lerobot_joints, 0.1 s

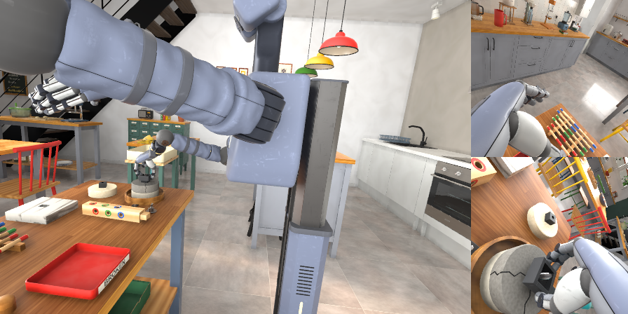R joints 25 42 -27 109 17 -84 23, 551 -333 109, 1 -33 -94, 100 2 0, 40, tips 15 20 124, 24 75 125, 7 75 125, -10 40 60, -21 40 54. L joints 106 50 -81 144 -127 115 -15, 472 193 431, 75 -30 -59, -37 -93 0, 96, tips 15 12 123, 21 -106 124, 4 -106 125, -13 -107 122, -28 -104 102. Torso joints 715. Base. Camera 53 682 436, 9 -98 -19, -99 -10 8
{"right_j1.pos": 24.6, "right_j2.pos": 42.5, "right_j3.pos": -27.0, "right_j4.pos": 109.2, "right_j5.pos": 17.2, "right_j6.pos": -83.7, "right_j7.pos": 23.0, "right_grip.pos": 42, "right_thumb_x.pos": 15.4, "right_thumb_y.pos": 20.0, "right_thumb_z.pos": 124.1, "right_index_x.pos": 24.4, "right_index_y.pos": 74.9, "right_index_z.pos": 125.3, "right_middle_x.pos": 6.6, "right_middle_y.pos": 75.1, "right_middle_z.pos": 125.1, "right_ring_x.pos": -9.7, "right_ring_y.pos": 40.3, "right_ring_z.pos": 60.2, "right_little_x.pos": -20.9, "right_little_y.pos": 40.5, "right_little_z.pos": 54.5, "left_j1.pos": 106.3, "left_j2.pos": 50.4, "left_j3.pos": -80.6, "left_j4.pos": 143.5, "left_j5.pos": -127.3, "left_j6.pos": 115.2, "left_j7.pos": -14.6, "left_grip.pos": 100, "left_thumb_x.pos": 15.0, "left_thumb_y.pos": 12.0, "left_thumb_z.pos": 123.1, "left_index_x.pos": 21.1, "left_index_y.pos": -105.6, "left_index_z.pos": 124.2, "left_middle_x.pos": 3.9, "left_middle_y.pos": -106.2, "left_middle_z.pos": 125.3, "left_ring_x.pos": -12.6, "left_ring_y.pos": -106.9, "left_ring_z.pos": 121.5, "left_little_x.pos": -28.2, "left_little_y.pos": -104.4, "left_little_z.pos": 102.2, "t1.pos": 715.2, "forward.pos": 0.0, "left.pos": 0.0, "turn_left.pos": 0.0}

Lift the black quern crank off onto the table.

{"right_j1.pos": 25.9, "right_j2.pos": 42.8, "right_j3.pos": -26.5, "right_j4.pos": 110.5, "right_j5.pos": 18.2, "right_j6.pos": -85.9, "right_j7.pos": 22.6, "right_grip.pos": 26, "right_thumb_x.pos": 18.0, "right_thumb_y.pos": 49.8, "right_thumb_z.pos": 114.9, "right_index_x.pos": 22.0, "right_index_y.pos": 58.6, "right_index_z.pos": 121.5, "right_middle_x.pos": 6.1, "right_middle_y.pos": 59.8, "right_middle_z.pos": 120.2, "right_ring_x.pos": -9.8, "right_ring_y.pos": 40.7, "right_ring_z.pos": 57.5, "right_little_x.pos": -21.0, "right_little_y.pos": 40.4, "right_little_z.pos": 52.7, "left_j1.pos": 106.3, "left_j2.pos": 50.4, "left_j3.pos": -80.6, "left_j4.pos": 143.6, "left_j5.pos": -127.3, "left_j6.pos": 115.2, "left_j7.pos": -14.6, "left_grip.pos": 100, "left_thumb_x.pos": 15.0, "left_thumb_y.pos": 12.0, "left_thumb_z.pos": 123.1, "left_index_x.pos": 21.1, "left_index_y.pos": -105.6, "left_index_z.pos": 124.2, "left_middle_x.pos": 3.9, "left_middle_y.pos": -106.2, "left_middle_z.pos": 125.3, "left_ring_x.pos": -12.6, "left_ring_y.pos": -106.9, "left_ring_z.pos": 121.5, "left_little_x.pos": -28.2, "left_little_y.pos": -104.4, "left_little_z.pos": 102.2, "t1.pos": 715.4, "forward.pos": 0.0, "left.pos": 0.0, "turn_left.pos": 0.0}
